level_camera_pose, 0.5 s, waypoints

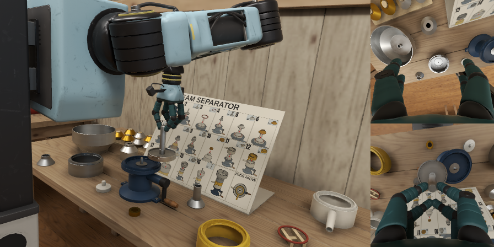R -37 212 866, 0 100 0, -72 0 69, 13, tips 19 -14 130, 19 15 131, -19 6 128, -19 -6 128. L -292 172 1155, 0 100 0, 58 0 -81, 112, tips 19 66 131, 19 -66 131, -19 -66 131, -19 66 131. Base. Camera 473, 2 22 97, 100 -9 0
R491553467500600500428500569013t500500500i500500500m500500500r500500500 L427543539500600500558500419112t500500500i500500500m500500500r500500500 B500500500

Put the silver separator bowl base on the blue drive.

R490552466500600500428500569000t500513495i500480491m500491496r500509496 B568553568
